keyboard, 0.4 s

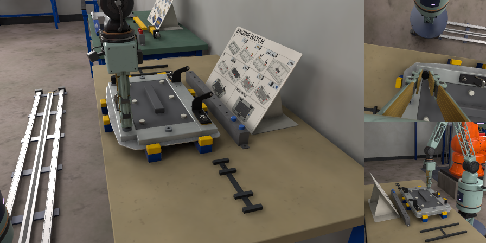R -173 457 857, 0 100 0, -28 0 96, 22. Camera 558, 0 48 88, 100 0 0

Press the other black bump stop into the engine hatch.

> f8 x11
